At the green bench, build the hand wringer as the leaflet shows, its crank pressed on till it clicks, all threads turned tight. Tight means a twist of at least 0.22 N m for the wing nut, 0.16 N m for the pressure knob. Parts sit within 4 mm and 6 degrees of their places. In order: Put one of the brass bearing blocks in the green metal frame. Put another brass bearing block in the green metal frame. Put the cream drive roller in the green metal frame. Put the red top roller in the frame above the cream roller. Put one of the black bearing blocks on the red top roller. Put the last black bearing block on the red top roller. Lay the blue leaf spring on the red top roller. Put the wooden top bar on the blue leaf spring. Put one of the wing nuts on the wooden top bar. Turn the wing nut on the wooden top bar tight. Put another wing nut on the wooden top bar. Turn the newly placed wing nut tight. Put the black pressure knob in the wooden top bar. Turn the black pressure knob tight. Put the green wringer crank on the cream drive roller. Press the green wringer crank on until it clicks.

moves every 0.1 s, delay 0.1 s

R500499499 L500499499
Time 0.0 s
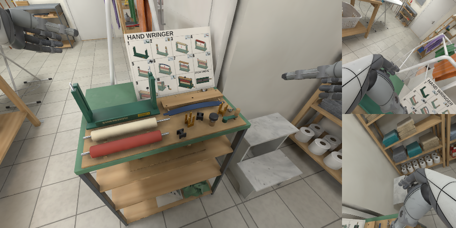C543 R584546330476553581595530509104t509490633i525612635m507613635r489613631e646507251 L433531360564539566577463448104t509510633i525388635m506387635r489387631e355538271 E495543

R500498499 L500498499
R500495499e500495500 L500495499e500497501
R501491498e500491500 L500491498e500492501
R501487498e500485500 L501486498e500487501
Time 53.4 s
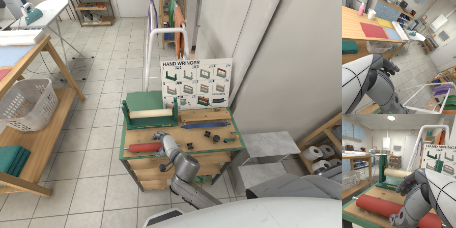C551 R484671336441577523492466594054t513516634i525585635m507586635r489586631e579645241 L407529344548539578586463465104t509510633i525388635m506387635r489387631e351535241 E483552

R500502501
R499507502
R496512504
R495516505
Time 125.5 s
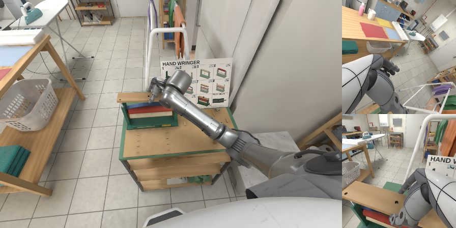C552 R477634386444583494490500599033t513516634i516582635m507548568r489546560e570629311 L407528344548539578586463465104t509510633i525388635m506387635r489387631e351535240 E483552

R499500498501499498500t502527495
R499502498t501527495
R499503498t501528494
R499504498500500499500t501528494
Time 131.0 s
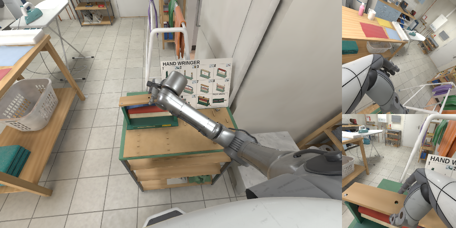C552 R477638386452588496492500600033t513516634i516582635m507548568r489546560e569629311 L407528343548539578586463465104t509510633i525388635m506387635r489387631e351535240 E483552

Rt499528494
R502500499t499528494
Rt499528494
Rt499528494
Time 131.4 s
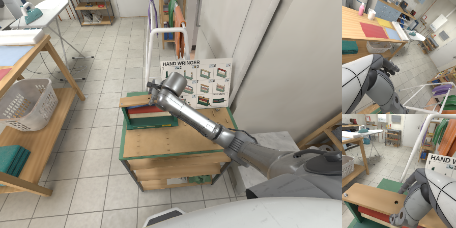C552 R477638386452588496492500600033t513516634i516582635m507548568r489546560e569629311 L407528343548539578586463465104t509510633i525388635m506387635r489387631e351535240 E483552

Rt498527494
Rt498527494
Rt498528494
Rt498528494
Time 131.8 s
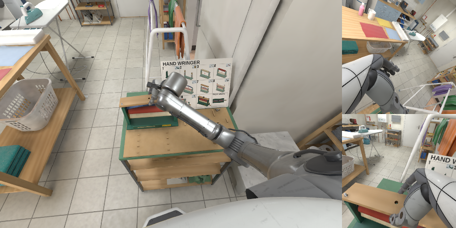C552 R477638386452588496492500600033t513516634i516582635m507548568r489546560e569629311 L407528343548539578586463465104t509510633i525388635m506387635r489387631e351535240 E483552

Rt498528494
Rt498528494
Rt498528494
Rt498528494
Rt498528494
R502499499t498528494
Rt498528494
R503501500500500501500t498528494
R503502500499500502500t498528494
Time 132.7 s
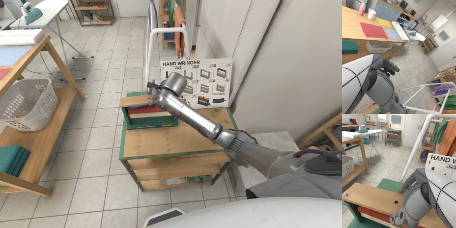C552 R477638386452587496492500600033t513516634i516582635m507548568r489546560e569629311 L407528343548539578586463465104t509510633i525388635m506387635r489387631e351535240 E483552

R503502499499500503500t498528494
R502501499t498528494
R502500500500499502500t498528494
R502500500t498528494
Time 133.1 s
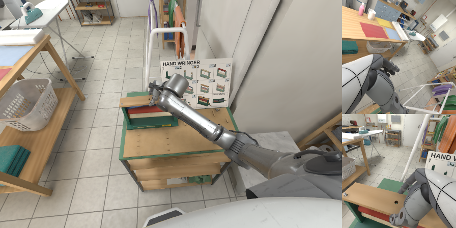C552 R477640386449586496492500600033t513516634i516582635m507548568r489546560e569630310 L407528343548539578586463465104t509510633i525388635m506387635r489387631e351535240 E483552

R502500499500500501500t498528494
R502499499t498528494
Rt498528494
Rt498528494
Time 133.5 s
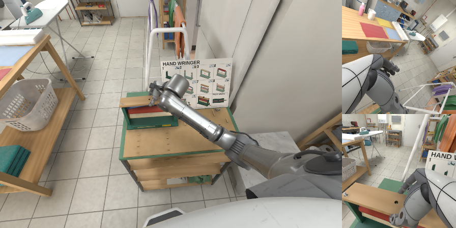C552 R477640386448585495492500600033t513516634i516582635m507548568r489546560e570630309 L407528343548539578586463465104t509510633i525388635m506387635r489387631e351535240 E483552

Rt498528494
R502499499t498528494
R502500499t498528494
R502501499500500501500t498528494
R502503499500500502500t498528494
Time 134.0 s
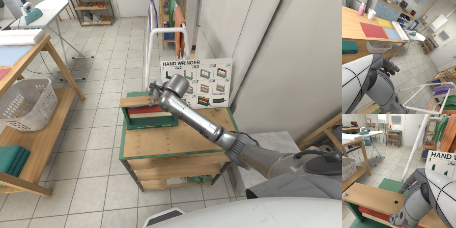C552 R477640386448585495492500600033t513516634i516582635m507548568r489546560e570630309 L407528343548539578586463465104t509510633i525388635m506387635r489387631e351535240 E483552

R502503499500500502500t497528494
R502503499500500502500t497528494
R501502499t497528494
Rt497528494
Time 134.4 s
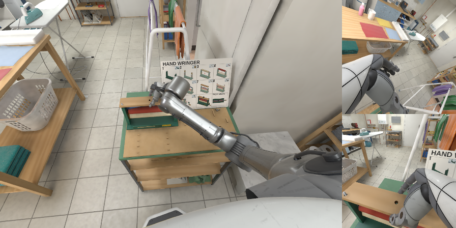C552 R477642386446584495492500600033t513516634i516582635m507548568r489546560e570631308 L407528343548539578586463465104t509510633i525388635m506387635r489387631e351535240 E483552

Rt497528494
Rt497528494
Rt497528494
Rt497528494
Rt497528494i504473493
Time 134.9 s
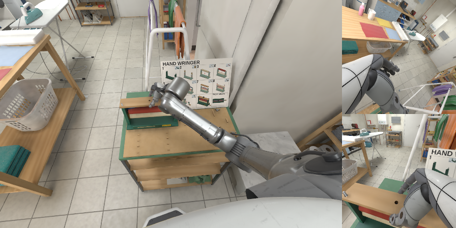C552 R477642386446584495492500600033t513516634i516582635m507548568r489546560e570631307 L407528343548539578586463465104t509510633i525388635m506387635r489387631e351535240 E483552

R501499499t498521496i503479496
Rt499507499i501493499
Rt500499500i499500500
Ri499501500
hold
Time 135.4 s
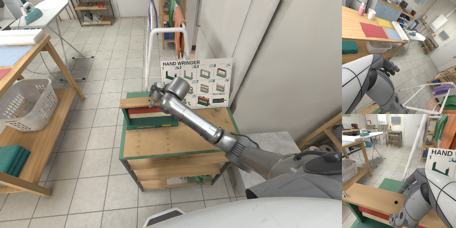C552 R477642385446584495492500600035t513515634i517583635m507548568r489546560e570631307 L407528343548539578586463465104t509510633i525388635m506387635r489387631e351535240 E483552

Rt500499500i500501500
R502499500t500498500i500502500
Rt499494500i500507500m500499503r500499503
Rt499493500i500509500m500499507r500498506
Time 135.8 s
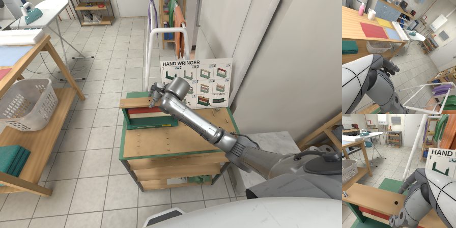C552 R477642386446584495492500600038t512512634i516585636m507548568r489546560e570631308 L407528344548539578586463465104t509510633i525388635m506387635r489387631e351535240 E483552

Rt499496500m500498508r500497507
Rt500499500m500500507r500498507
Rt500501500m500500505r500500505
hold
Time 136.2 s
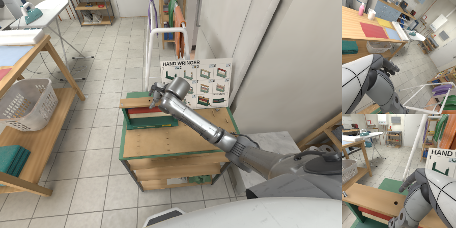C552 R477642386446584495492500600047t511507634i516593636m507547577r489543568e570631308 L407528344548539578586463465104t509510633i525388635m506387635r489387631e351535240 E483552

R503494499m500500502r500500502
R504488499r500500501
R506480500e505493510
R508477500
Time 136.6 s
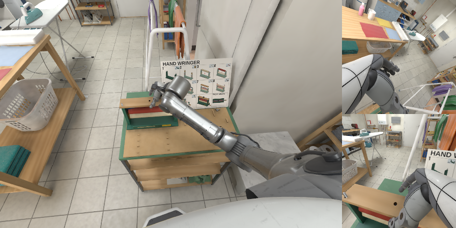C552 R478640386446584495492500600046t512508634i516594636m507547580r489543571e570631308 L407528344548539578586463465104t509510633i525388635m506387635r489387631e351535240 E483552

R508479500
R506484499
R503490499
R502496499
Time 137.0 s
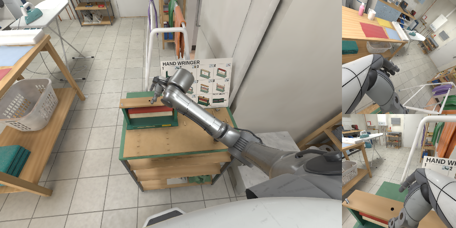C552 R480632386446584495492500600046t512508634i516594636m506547580r489543571e572628312 L407528344548539578586463465104t509510633i525388635m506387635r489387631e351535240 E483552

hold
hold
R506501494t500502500i500497500
R513503487t501505500i500494500
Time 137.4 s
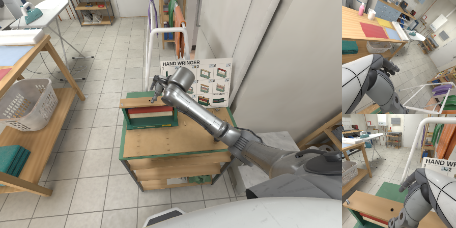C552 R480631386446584495492500600046t512508634i516594636m506547580r489543571e573628312 L407528344548539578586463465104t509510633i525388635m506387635r489387631e351535240 E483552

R523505476t501508500i500491500
R531508468500501499500t502510500i500490500
R539510467500501498500t502509500i500489500
R545511471500501498500t501508500i500489500
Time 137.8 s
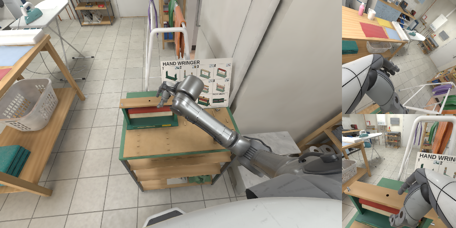C552 R492635374447585496493500600029t513518634i516581636m507547580r489543571e583632301 L407528343548539578586463465104t509510633i525388635m506387635r489387631e351535240 E483552

R551512478500500498500t501507500i500489500e544498471
R554513485499501497500t501507500i500494500e546493473
R556513488499501497500t501509500i500494500
R556512489500501497500t500503499i500493498
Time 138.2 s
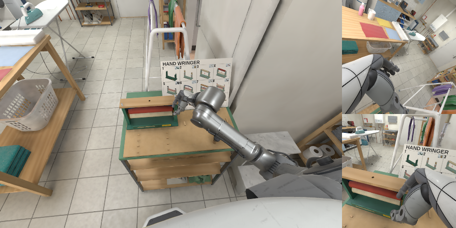C552 R513640367450587497494500600016t515527634i517572636m507547580r489543571e601631288 L407528344548539578586463465104t509510633i525388635m506387635r489387631e351535240 E483552

R556512488500501497500t501518495i503477493m500500498r500500498
R555512488500501497500t500501500i500499500m500500501r500500501
R555510488500501497500t500500501i499506502m500500501r500500501
R556507488500501497500t499500500i499503501m500500501r500500501
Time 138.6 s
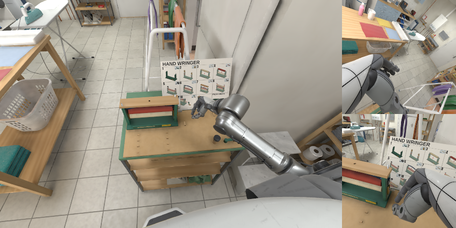C552 R533644363453588498496500600002t516536633i518560633m507547580r489543571e614627277 L407528344548539578586463465104t509510633i525388635m506387635r489387631e350535240 E483552

R556504489500501497500t500499501i499505501
R556503489500502497500
R554506491
R552511494500501498500
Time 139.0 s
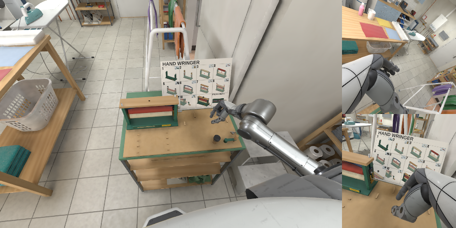C552 R556647359456590499498500600008t516533634i516567635m507547580r489543571e629617264 L407528344548539578586463465104t509510633i525388635m506387635r489387631e350535240 E483552

R550520500500501497500
R548527504500502497500
R547531506500502497500
R546533506500501497500
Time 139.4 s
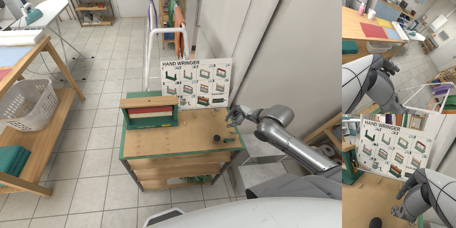C551 R576656360459591499499500600009t516533634i516568635m507547580r489543571e637608256 L407528344548539578586463465104t509510633i525388635m506387635r489387631e350535241 E483552

R544532506501501497500
R540529505
R531521503501501498500
R521513502
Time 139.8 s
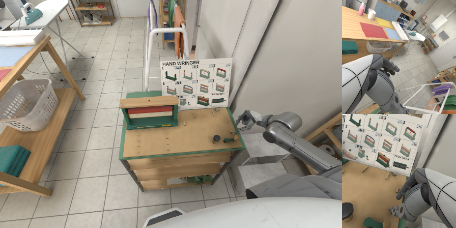C551 R594669362461592500500500600009t516533634i516568635m507547580r489543571e639604254 L407528344548539578586463465104t509510633i525388635m506387635r489387631e350535240 E483552

R510506500500501499500
hold
hold
hold
